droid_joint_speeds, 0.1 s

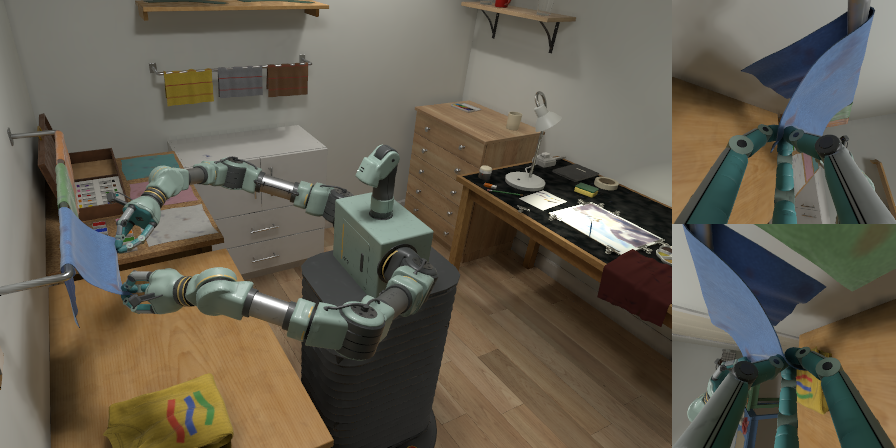R joints 106 38 -87 76 -76 39 -18, 714 -99 1149, 63 71 -30, -30 -14 -94, 0, tips 0 -1 146, 10 4 148, -2 9 149. L joints 110 38 -94 75 -66 36 -22, 714 106 1156, 63 -71 -30, 30 -14 94, 0, tips 0 7 147, 8 -5 149, -5 -2 148. Torso joints 237. Base. Camera 720 1030 1822, -41 -76 -50, -89 45 4

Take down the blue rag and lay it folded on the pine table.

[0.21, 0.11, -0.14, 0.26, -0.06, 0.05, 0.79, 0.70, 0.000, 0.000, 0.000, 0.000, 0.000, 0.000, 0.000, 0.000, 0.000, 0.22, 0.11, -0.17, 0.26, 0.02, -0.02, 0.78, 0.70, 0.000, 0.000, 0.000, 0.000, 0.000, 0.000, 0.000, 0.000, 0.000, 0.000, 0.000, 0.000, 0.00]
